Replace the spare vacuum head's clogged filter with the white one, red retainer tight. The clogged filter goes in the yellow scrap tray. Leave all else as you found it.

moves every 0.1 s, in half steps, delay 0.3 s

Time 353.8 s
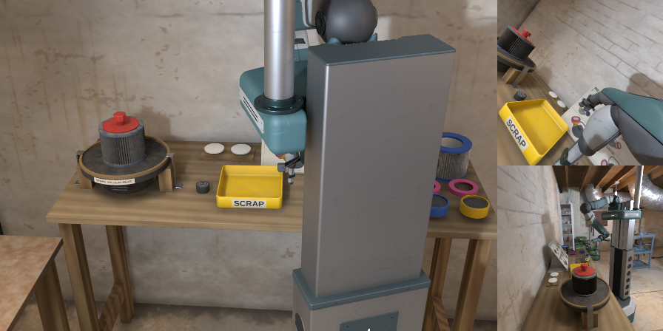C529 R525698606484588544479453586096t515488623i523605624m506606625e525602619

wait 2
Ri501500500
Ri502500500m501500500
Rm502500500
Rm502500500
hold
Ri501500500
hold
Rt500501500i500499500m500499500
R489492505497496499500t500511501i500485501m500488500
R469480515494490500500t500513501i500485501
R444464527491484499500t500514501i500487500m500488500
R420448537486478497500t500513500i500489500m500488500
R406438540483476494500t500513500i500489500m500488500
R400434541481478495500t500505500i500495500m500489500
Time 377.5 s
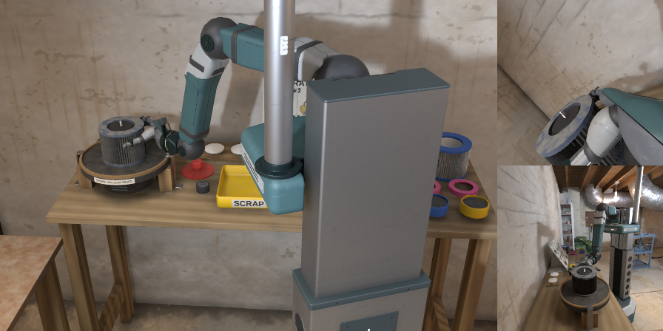C529 R411697650402517507508500600096t515464606i521629607m504630608e486609596

R500500500t500503502m500495504
Rt500503502m500501500
Rt500503502
Rt500503501i500501499m500502498
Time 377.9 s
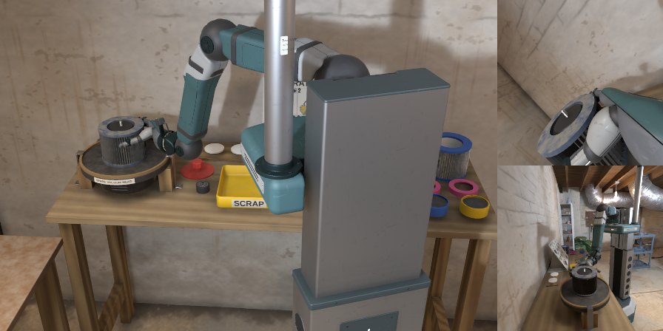C529 R410697651402517507507500600096t515469612i521626610m504624614e485610595

Rt500502501m500500499
Ri500502499
hold
Rt500498499i500500501m500499501
Rt500505503i500494504m500496502
Rt500501501i500494505m500495504
Ri500495504m500501500
Ri500496503m500501499
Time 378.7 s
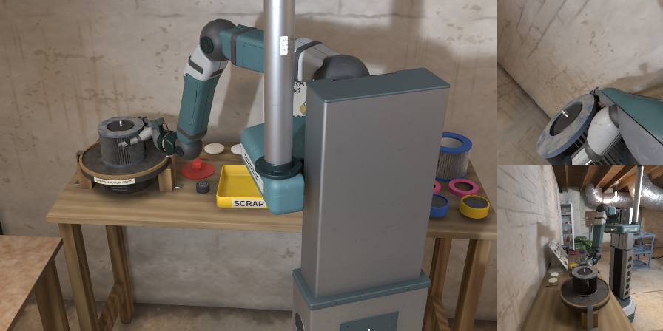C529 R410697651402517507507500600096t515473614i521629608m504625613e485610595

Ri501500500
Rt500501500
Rt500502501
hold
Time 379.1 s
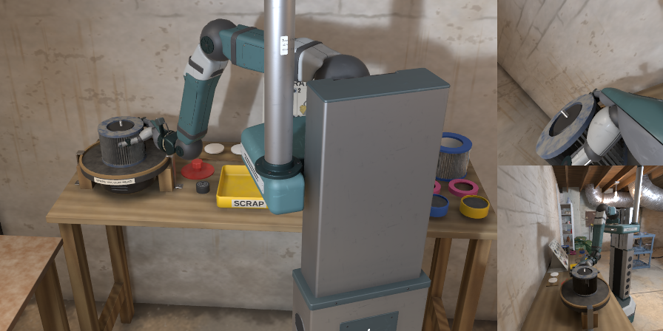C529 R410697651402517507507500600096t515474615i521623613m504624614e485610596

hold
Rt500501501
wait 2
Rt500503501i499495503m500497501
Rt500513504i499489505m500494502
Rt501522507i499484507m500491503
hold
Rt501517505i500485506m500492503
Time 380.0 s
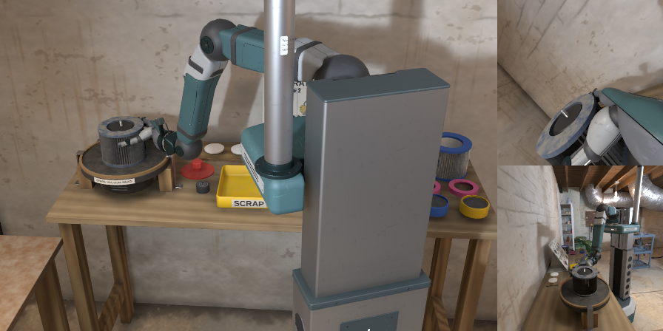C529 R410697651402517507507500600096t515477617i521624612m504624613e485610595

hold
hold
Ri499484507
hold
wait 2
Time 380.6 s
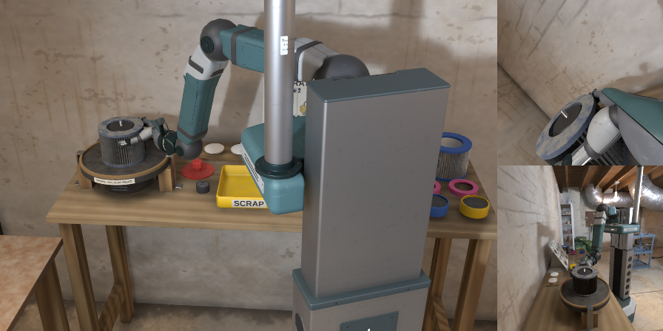C529 R410697651402517507507500600096t515484619i521621614m504621615e485610596

R500498500
R503494501
R503488503
R505480502
R505472502500500500500t502518505i500487505m500494502
R505468502t503521505i500485506m500492503
R504464500
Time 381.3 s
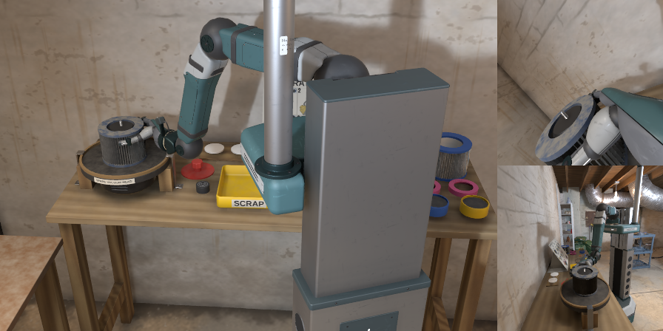C529 R411696651402517508508500600096t514483619i521619615m504620615e486609596

R502464499500500500500
R502476499
R502490499
hold
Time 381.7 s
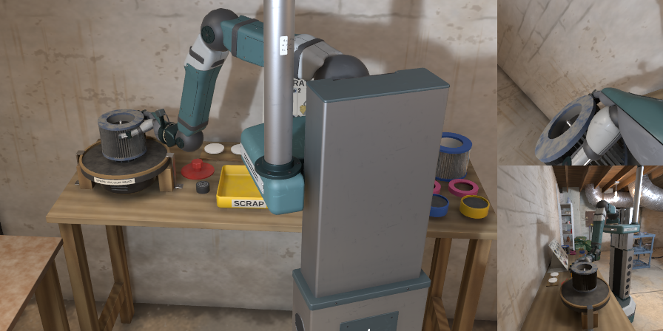C529 R411690652402517508508500600096t514483619i521619615m504619616e486603596

Rt503522506m500493502
hold
hold
R500480500
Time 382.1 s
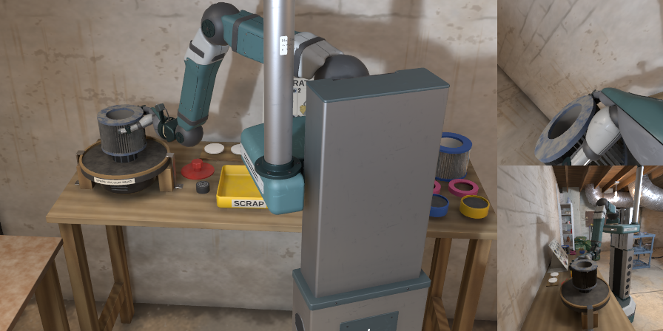C529 R411687652402517508508500600096t514483619i521619615m504619616e487600595

R500458500
R500440500
R502432499
R502428499
R506428498
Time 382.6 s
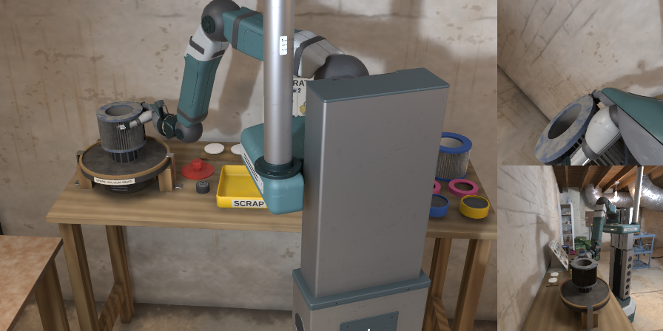C529 R411683652402517508508500600096t515482619i520619615m504619616e487597595

R522432495500502500500t502523505i500486505
R545444493500504500500
R573478488500506500500
R593516484500508500500
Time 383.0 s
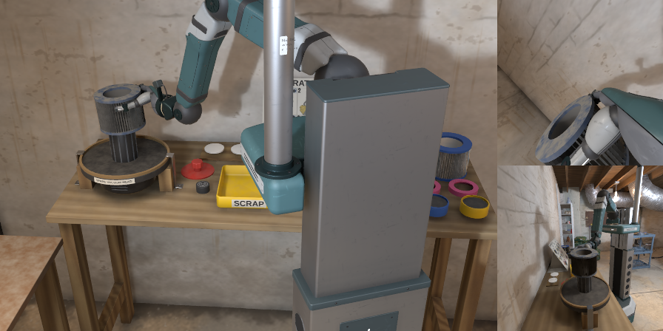C529 R412669652402517508508500600096t515482619i520619615m503619616e490584592

R602538485501510502500
R605546483501512502500
R605546483500512500500
R605546481500512500500
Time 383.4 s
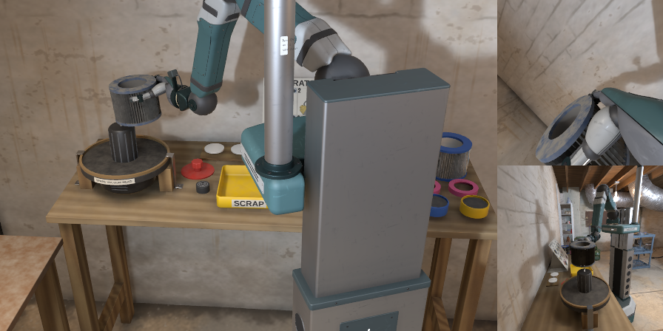C529 R426664650402518513513500599096t515483619i520619615m503619616e496575592

R605548481501514502500
R605548483501514502500t503524506m501494502
R605546483500516500500
R605546483500516500500
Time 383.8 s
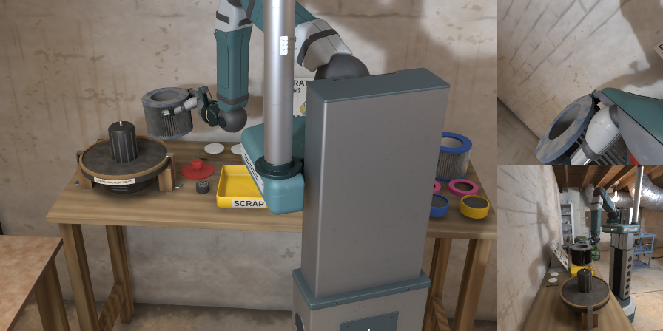C529 R449673646404518522522500597096t515483619i520619615m503619616e500579598

R605548483500518500500
R605548483500520500500
R605546483501520502500
R605548481501522502500
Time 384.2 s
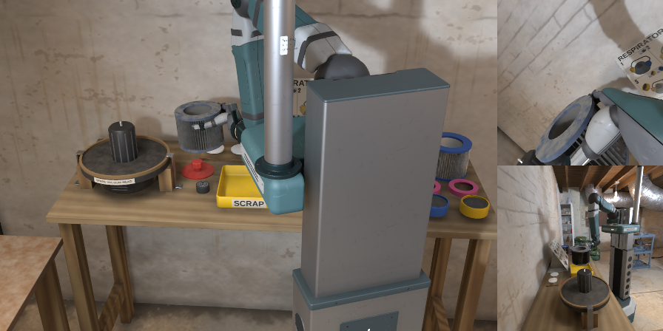C529 R471683643407518533534500594096t515483619i521619615m504619616e505589607

R596552482500520500500
R583558486500518500500
R551556492500512500500
R524548495
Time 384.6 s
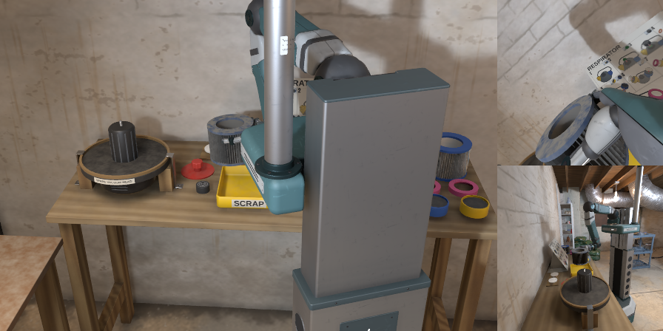C529 R494693640413517546547500588096t515483619i521619615m504619616e514603616

R506526500500502500500
hold
hold
hold
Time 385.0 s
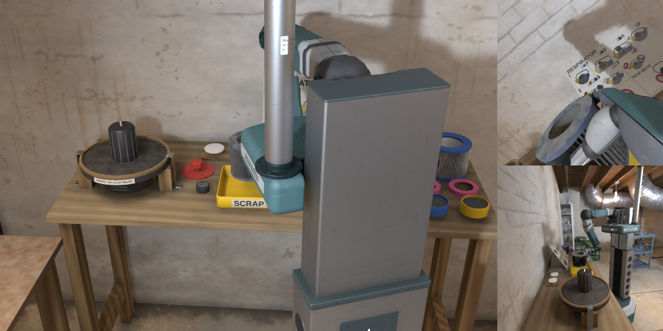C529 R506705638418518554555500583096t515483619i521619615m504620616e521618620

R500522500
R499546498t502525505i499487505m501494501
R500558500
R502558499
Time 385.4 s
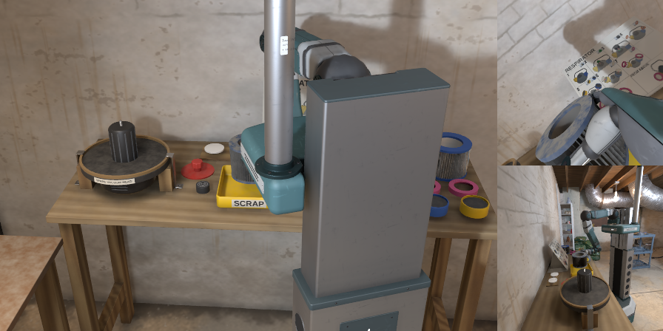C529 R506706638418518554555500583096t515483619i521619615m504620616e521619620

R502546499
R502530499t502518505i500489505m501495502
R500514500t501506502i500496502m500498501
Rt499499499i500501499m500501499
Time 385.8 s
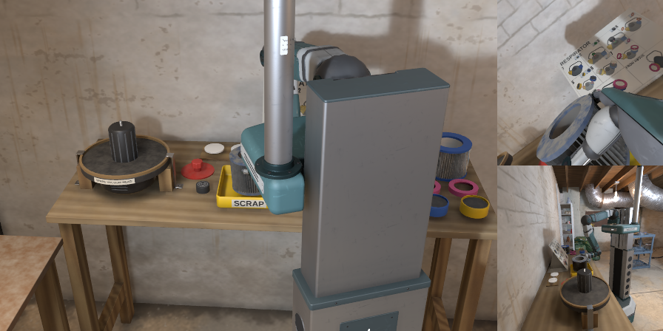C529 R506717638418517554555500583096t514484619i520620615m504620615e522630619

Rt500497498i500503497m500503497
Rt499495498i499505496m500505495
Rt497484489i500508493m500508494
Rt499485490i500506495
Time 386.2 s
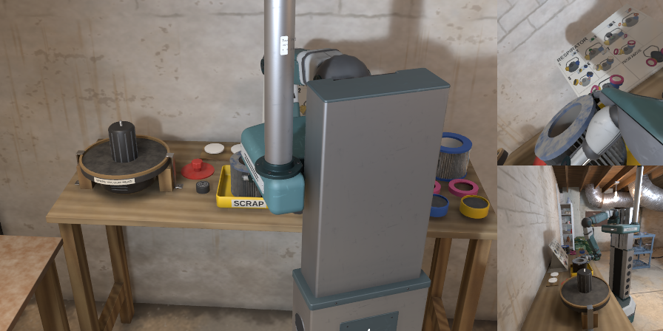C529 R506721638418517554555500583096t516482619i521621614m504621615e522634618

Rt501490492
Rt502496496
Rt501498498
hold
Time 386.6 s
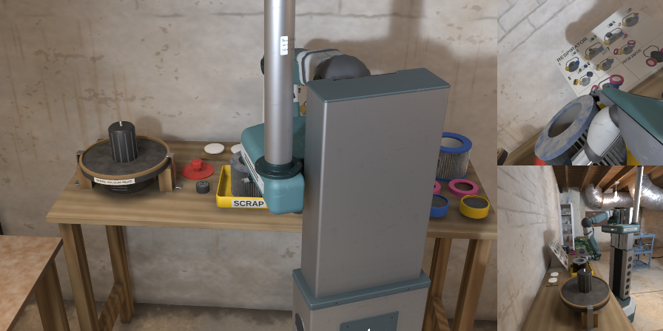C529 R506721638418518554555500583096t513468610i521629608m504629609e522634618

Ri501500500
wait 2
R500476500
R502450499
R506426500499502498500
R519416503500504494500t500504504i500495505m500495505
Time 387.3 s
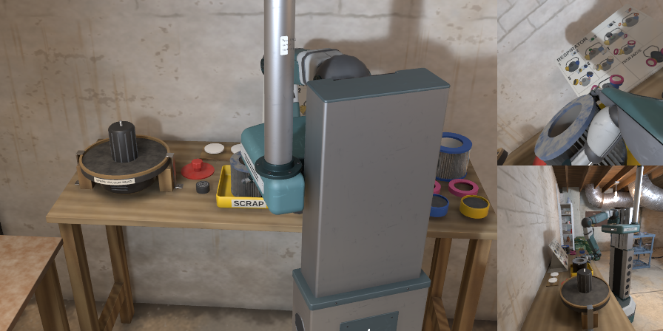C529 R506721638418518554555500583096t515464607i521629607m504630608e522634618

R555436508500512483500t500512510i500489510m500489510
R590468513499520470500i500488509m500488509
R610488516496524463500t500510507i500486510m500487509
R617498517493526462500t500506503i500487508m500488507
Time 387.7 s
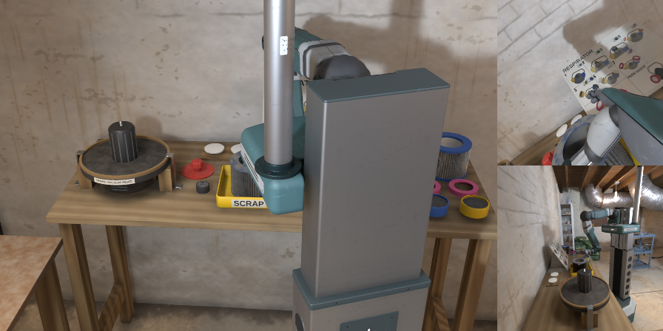C529 R509705638420521557558498582096t515466609i521627610m504627611e523619620

R620502518489526463500t500504502i500487507m500488506
R620502520488524464500t500504502i500485505m500488504
R622500520485524463500t500505503i500488502m500489502
R624500519484522466500t500508504i500489500m500488500
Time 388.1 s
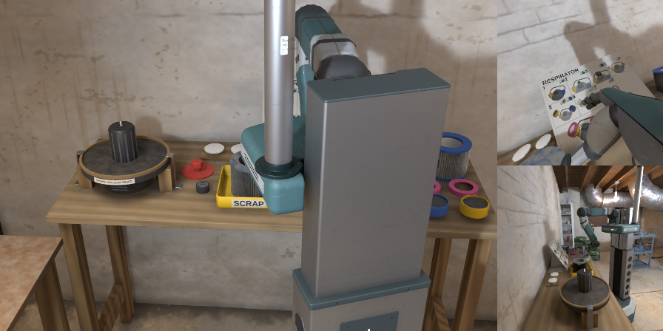C529 R533704642440543568569484571096t515478618i521610622m504611623e541610624

R626500518480520467500t500508504i500489500m500488500
R627500520478518468500t500511503i500488500m500488500
R627498520476516469500t500511502i500487500m500488500
R628498517475514471500t500509501i500490500m500488500
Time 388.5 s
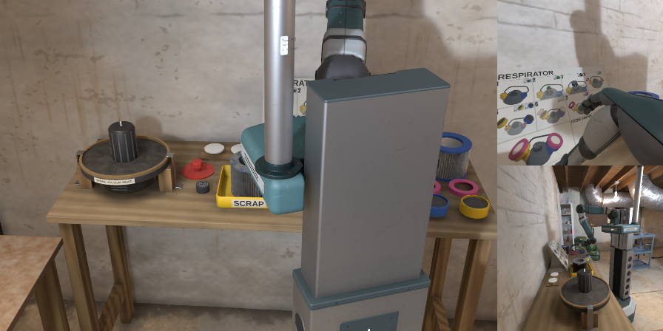C529 R560705646466563570574473561094t515486622i521594625m504596625e562600622

R630498517474512474500t500512500i500495500m500495500
R633496515472508474500t500512500i500497500m500495500
R633496515472506474500t500511500
R633496513471504477500t500511500
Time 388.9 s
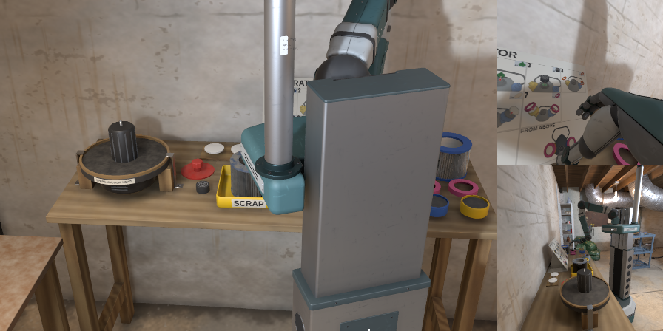C529 R588706650488580559574467559067t515498625i521579625m504581625e579589614

R633494513470502480500t500503500i500497500m500498500
R633494513471500482500t501510499i500492499m500495499
R626494512472498483500t500502500i500499500m500499500
R616496509474496485500t500511499i500496500m500498500
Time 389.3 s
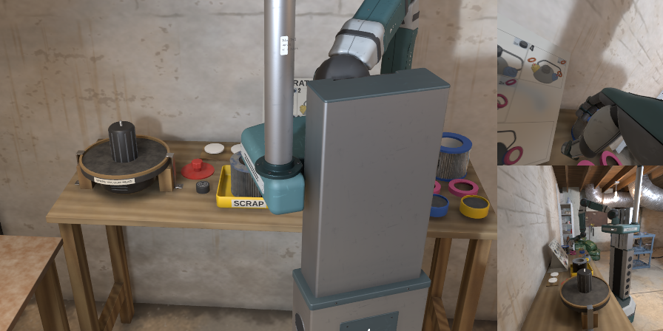C529 R616706653505591541570467563050t515512625i521577625m504578625e590581605

R591496506480496489500t499499500i500505500m500503500
R559496502487498494500i500504500m500502500
R530498501
R510498498499500498500
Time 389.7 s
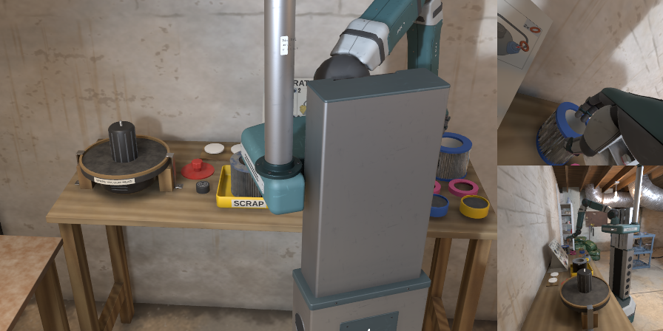C529 R642705656516596523565472571039t515520624i521572625m504575625e598579598

R501500497
hold
hold
R496516502t501503500i500498500
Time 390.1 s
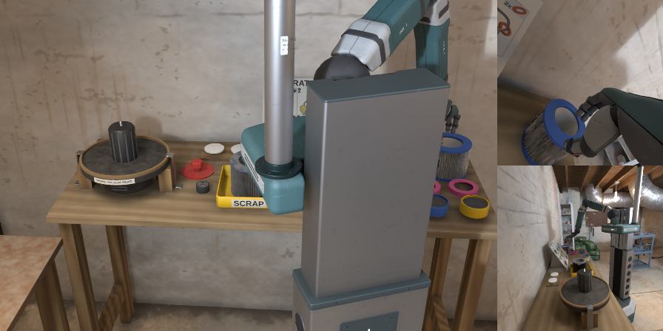C529 R648704656517597519564474572046t515516624i521577625m504577625e600580597

R493534503t501508500i500496500m500498500
R494544502500498500500t500503500i500499500m500499500
R496546502t500506499i500496500m500497500
R498538501t500497500i500501500m500499500
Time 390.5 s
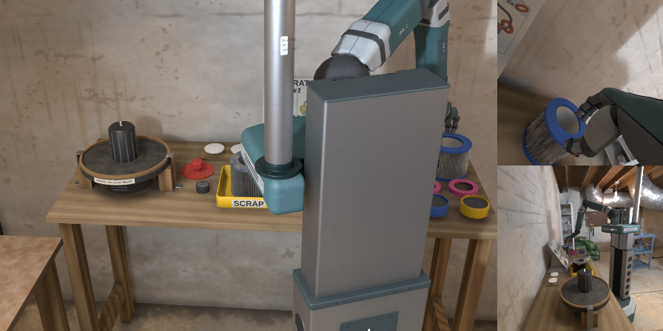C529 R647707656517597519564474572044t515518624i521576625m504577625e601581597

R500526500
R500514500m500501500
hold
hold
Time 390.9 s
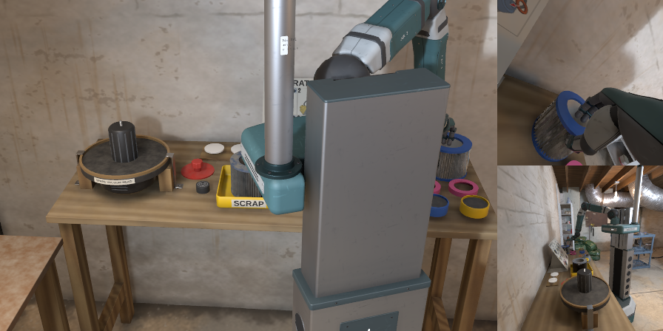C529 R647715656517597519564474573038t515521624i521574625m504575625e602588600

Rt500505500i500495500m500496500
hold
Rt500505500i500495500m500496500
Rt500504500i500495500m500496500
Rt500504500i500495500m500496500
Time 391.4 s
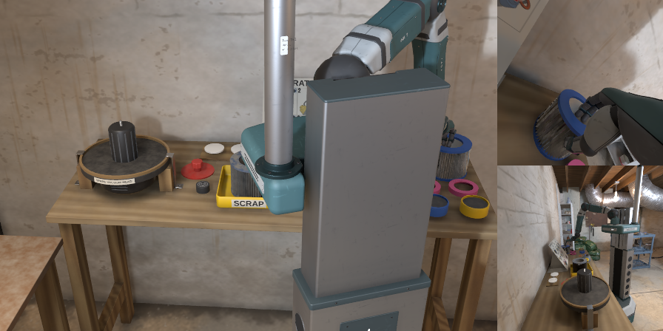C529 R647717656517597519564474573040t515519624i521574625m504575625e603590600

Ri500495500m500496500
Rt500504500i499500500m500496500
Rt500504500i500501500m500496500
Rt500503499i500497499m500499500
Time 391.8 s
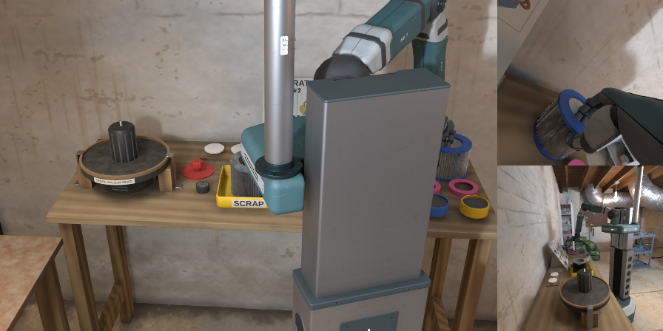C529 R647717656517597519564474573028t516525624i521567625m504569625e603590600

Rt501511497i500490498m500497499
Rt501520494i499485496m500494497
Rt502522493i499485496m500493497
Rt502523492i499485495m500492497
Ri500485495
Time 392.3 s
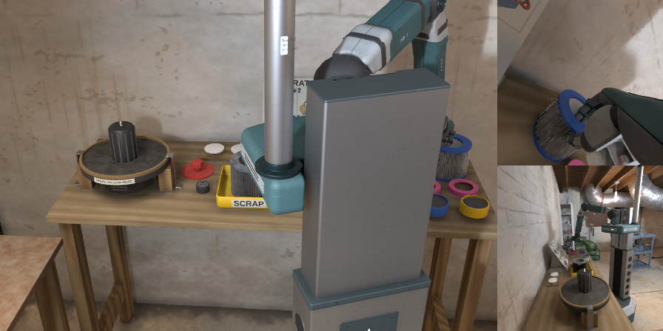C529 R647717656517597519564474573023t516528624i521565625m504567625e603590600

Rt502522493
hold
hold
R499476498
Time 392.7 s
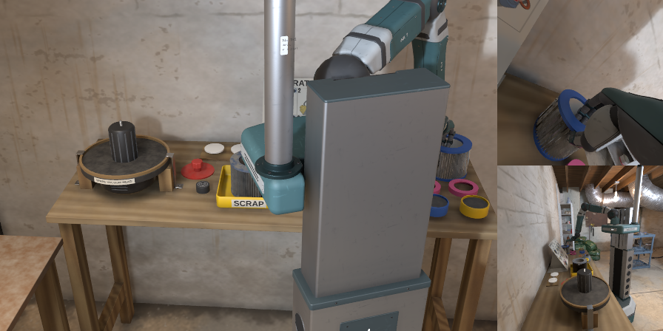C529 R647717656517597519564474573021t516529624i521564625m504566625e603590600

R499448498
R500420500
R500402500
R500394500
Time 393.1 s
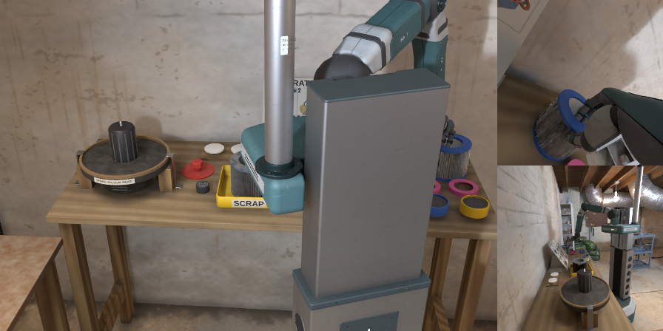C529 R647715656517597519564475573021t515529624i521564625m504566625e602588600

R500394500
R497396499
R494394500
R485394500500498500500
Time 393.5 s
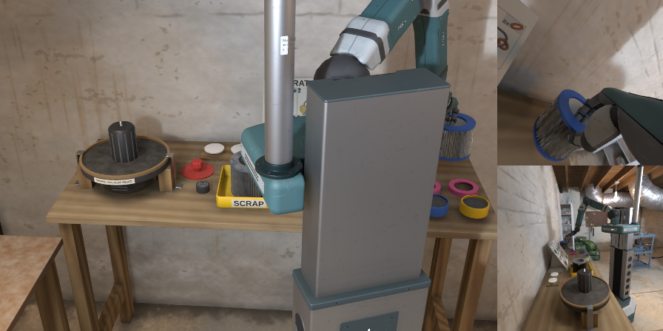C529 R647696656517597519564474573021t515529624i521564625m504566625e598572594

R475394497500496500500
R462396496500494500500
R448400495500494500500
R433408495500490500500
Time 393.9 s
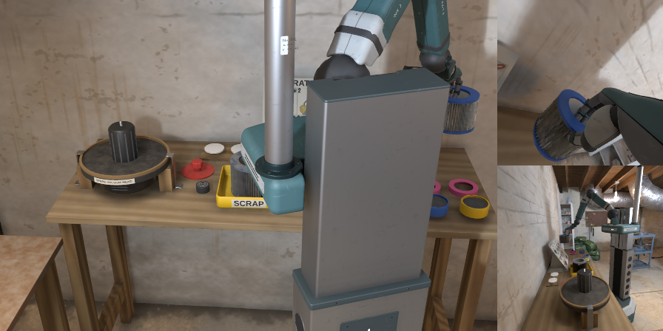C529 R645673656517597519563474573021t515529624i521564625m504566625e589556585

R417418493500488500500
R404434492500486500500
R393450492500482500500
R384466491500480500500
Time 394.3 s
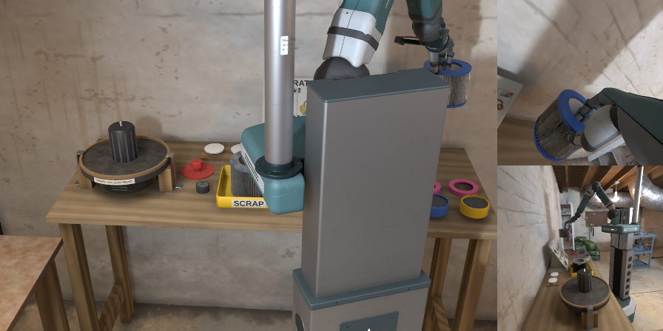C529 R635652655516597520559474576021t515529624i521564625m504566625e576542574

R377478489501478502500
R373490491501476502500
R371498490500474500500
R371500492500472500500
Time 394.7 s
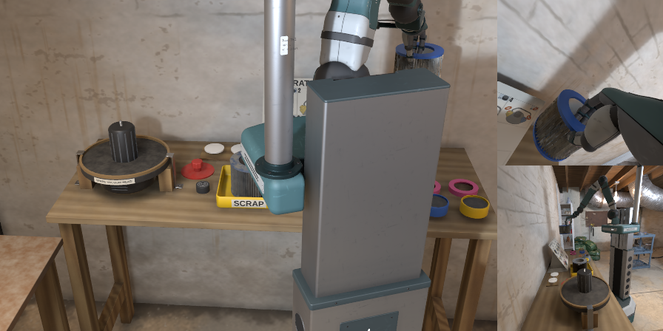C529 R613640652514597522549474583021t515529624i521564625m504566625e563534561

R371500492501472502500
R371500492501472502500
R370500492501470502500
R370500492501468502500
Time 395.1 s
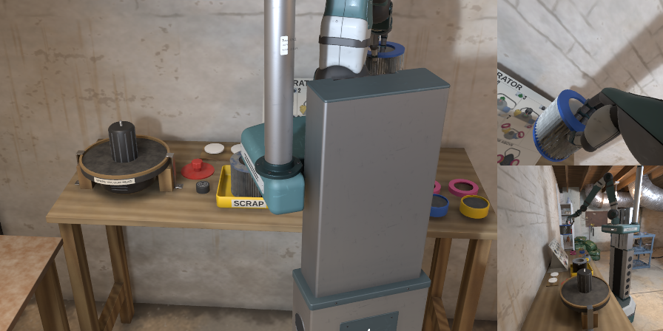C529 R587639650510597524533474591021t515529624i521564625m504566625e554532553

R372500494501468502500
R370500494501466502500
R370500494501466502500
R370500494501466502500
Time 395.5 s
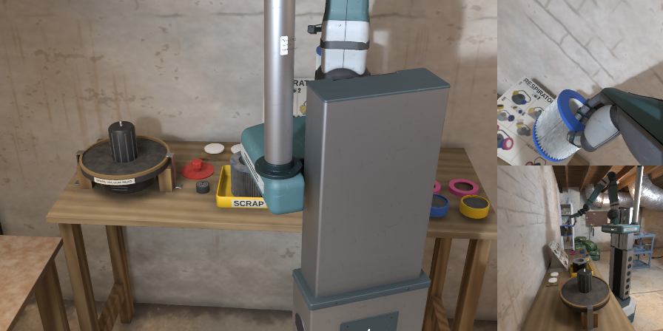C529 R561639647504597526513474596021t515529624i521564625m504566625e550531547

R370500494501468502500
R371500496501468502500
R369500497501468502500
R367500498501468502500
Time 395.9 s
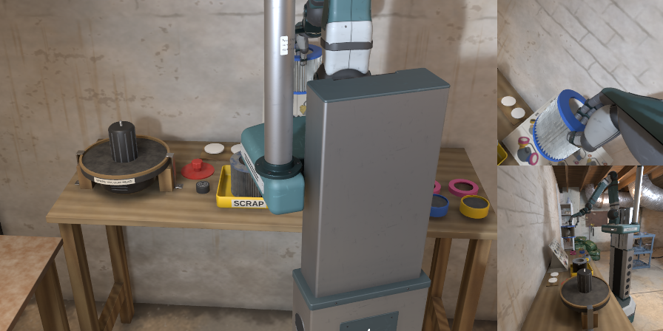C529 R535639646498597526490474596021t515529624i521564625m504566625e548531546

R369500495499470503500
R367500496499470503500
R367500496501472502500
R366500498501474502500
